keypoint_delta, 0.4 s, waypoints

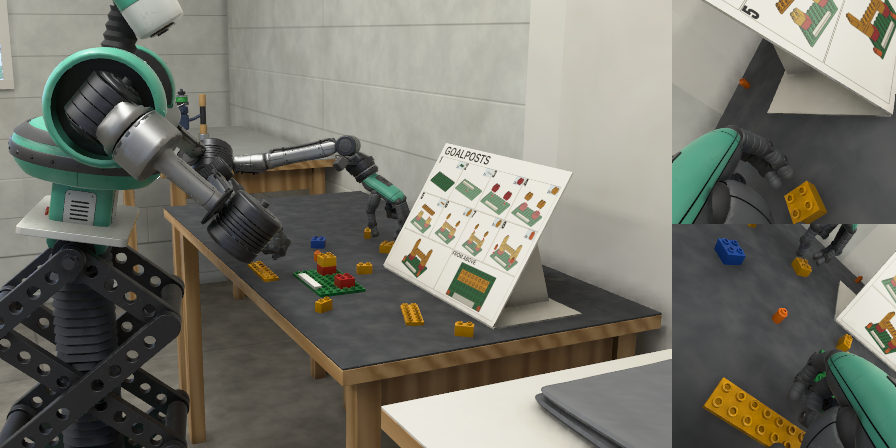R -155 476 1676, 0 100 -2, 93 1 37, 25, tips 17 19 106, 17 75 108, 6 44 74, -10 40 66, -21 39 60. L 118 453 1854, -1 100 1, -93 -1 36, 38, tips 15 -20 124, 23 -73 125, 6 -73 125, -10 -40 66, -21 -39 59. Base. Camera 499, 0 23 97, 100 0 0

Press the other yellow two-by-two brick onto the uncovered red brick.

R500500500496500498504500502t500500500i500500500m500500500r500500500l500500500 L502524498t500500500i500500500m500500500r500500500l500500500
